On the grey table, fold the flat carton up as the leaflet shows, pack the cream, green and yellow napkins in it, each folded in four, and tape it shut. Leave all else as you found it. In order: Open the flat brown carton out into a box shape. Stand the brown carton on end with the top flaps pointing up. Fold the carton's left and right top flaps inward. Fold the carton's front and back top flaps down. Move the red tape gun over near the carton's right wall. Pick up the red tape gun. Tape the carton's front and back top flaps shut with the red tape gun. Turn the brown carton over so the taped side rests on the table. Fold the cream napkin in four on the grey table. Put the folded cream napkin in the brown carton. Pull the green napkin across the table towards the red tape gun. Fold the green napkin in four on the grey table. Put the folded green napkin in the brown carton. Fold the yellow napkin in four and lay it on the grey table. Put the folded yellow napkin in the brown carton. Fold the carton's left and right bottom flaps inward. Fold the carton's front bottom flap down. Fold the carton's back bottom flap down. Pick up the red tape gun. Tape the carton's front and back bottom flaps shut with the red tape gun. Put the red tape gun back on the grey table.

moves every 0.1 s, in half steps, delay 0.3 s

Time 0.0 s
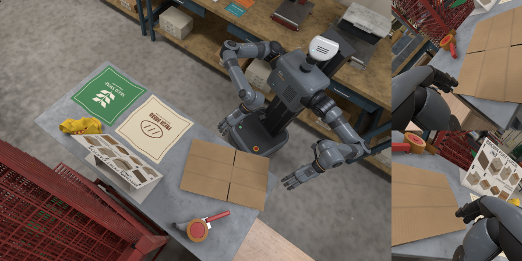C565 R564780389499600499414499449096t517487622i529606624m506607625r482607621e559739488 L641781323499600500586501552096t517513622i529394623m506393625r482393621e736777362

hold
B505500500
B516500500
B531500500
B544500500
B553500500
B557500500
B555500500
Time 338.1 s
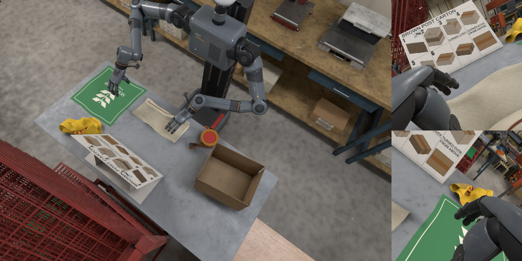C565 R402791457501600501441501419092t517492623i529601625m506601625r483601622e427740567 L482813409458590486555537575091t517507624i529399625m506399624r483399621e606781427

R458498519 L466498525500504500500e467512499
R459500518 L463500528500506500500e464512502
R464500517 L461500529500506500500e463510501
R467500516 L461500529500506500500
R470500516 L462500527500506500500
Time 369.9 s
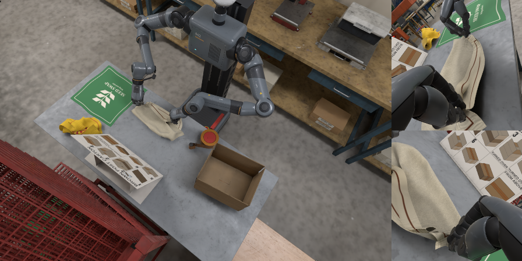C565 R432807442499600499482499402000t516541623i524548624m506550625r487548621e431762557 L488805415500600499600500504000t516460624i524447626m506453625r487452621e601745402

R504442498492500504500 L494442484492494504500t505472487
R502442497492500504500 L494444484494494505500
R501444498494500505500 L494446484494494505500e501470496
R501444498494500505500 L495444487495494504500e499468494
R501442498495500504500 L496442488494494505500
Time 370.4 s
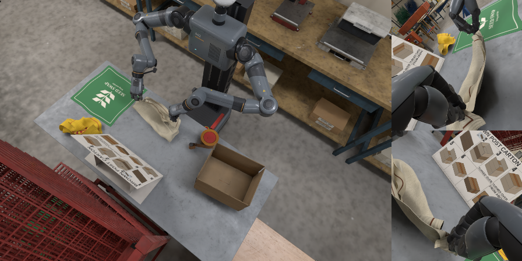C565 R433792441495600493482492402000t516541623i524548624m506550625r487548621e429758558 L486789410495600492599506510000t515458624i524447626m506453625r487452621e603740401

R501442498495500504500 L495442489494494505500
R501442498494500505500 L495442489494496505500
R501442498491500506500 L495440489494496505500
R501442498491500506500 L497442491493496507500
R501440498494500505500 L497442493491496506500
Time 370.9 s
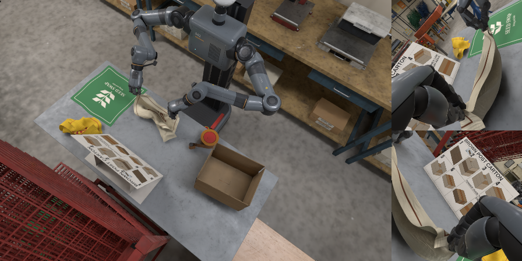C565 R433776441490599487483486403000t516541623i524548624m506550625r487548621e427753558 L485774407490599487598512515000t516458624i524447626m506453625r487452621e603732400

R499440497494500505500 L498442492491496506500
R499444497494500505500 L498442492493496507500
R501444498491500506500 L497442493494496505500
R500442500491500506500 L496440495494496505500
R498440499494500505500 L498442496494496505500
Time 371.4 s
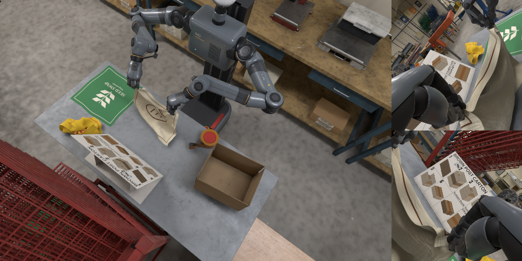C565 R433760440485597480484478404000t516541623i524548624m506550625r487548621e425748557 L484758404485597479597519517000t516458624i524447626m506453625r487452621e604727400

R499442497494500505500 L499442494493496507500
R499446497494500505500 L499444494494498505500e502472501
R499454497495500504500e493480493 L498454496495498504500
R498462499495500504500 L498464499497498505500
R498474499496500502500 L498474499498498503500
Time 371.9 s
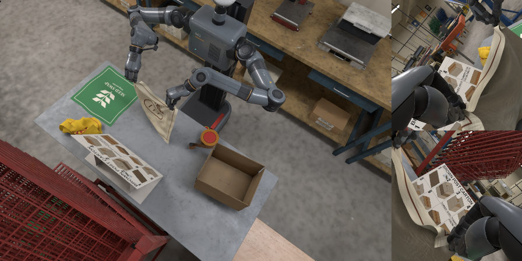C565 R432744439480594473485470406000t516541623i524548624m506550625r487548621e423744554 L483742402480594473595525519000t516458624i524447626m506453625r487452621e603721400

R500484500 L501484498
R500492500 L501490498499500502500
L500496500
hold
hold
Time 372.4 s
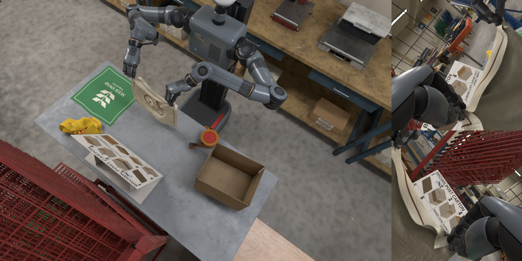C565 R432737439478593471486467407000t516541623i524548624m506550625r487548621e422741553 L483734402479593470594528520000t516458624i524447626m506453625r487452621e603718400

hold
hold
hold
hold
hold
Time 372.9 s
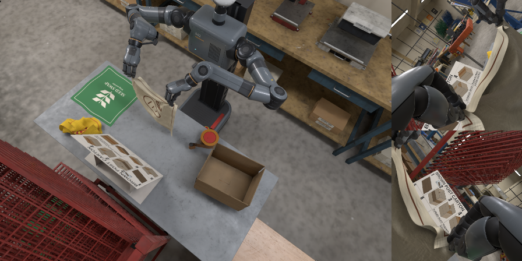C565 R432737439478593471486467407000t516541623i524548624m506550625r487548621e422741553 L483734402478593470594528519000t516458624i524447626m506453625r487452621e603718400

hold
hold
hold
hold
hold
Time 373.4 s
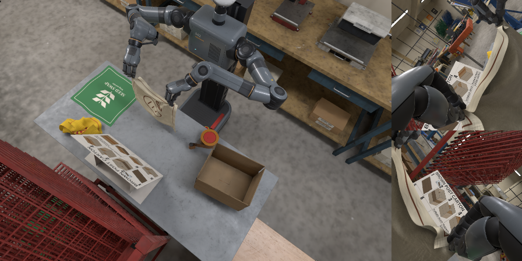C565 R432737439478593471486467407000t516541623i524548624m506550625r487548621e422741553 L483734402478593470594528519000t516458624i524447626m506453625r487452621e603718400

hold
hold
hold
hold
hold
